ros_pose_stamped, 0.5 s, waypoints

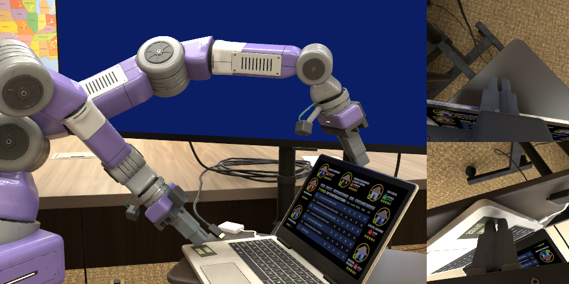R 285 419 724, 57 40 -72, -37 90 21, 3. L 559 606 893, 31 38 -87, 77 -63 0, 4. Camera 826 -322 1062, -56 82 -14, 83 56 0
right_pose: {position: {x: 0.2852, y: 0.4188, z: 0.7242}, orientation: {x: -0.139, y: 0.917, z: 0.168, w: 0.335}}
right_gripper: {position: 0.0034}
left_pose: {position: {x: 0.5586, y: 0.6057, z: 0.8925}, orientation: {x: -0.873, y: -0.414, z: -0.233, w: 0.110}}
left_gripper: {position: 0.0038}

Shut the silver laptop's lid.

right_pose: {position: {x: 0.2848, y: 0.4189, z: 0.7122}, orientation: {x: -0.139, y: 0.916, z: 0.169, w: 0.335}}
right_gripper: {position: 0.0067}
left_pose: {position: {x: 0.5649, y: 0.6125, z: 0.8759}, orientation: {x: -0.873, y: -0.414, z: -0.234, w: 0.110}}
left_gripper: {position: 0.0069}
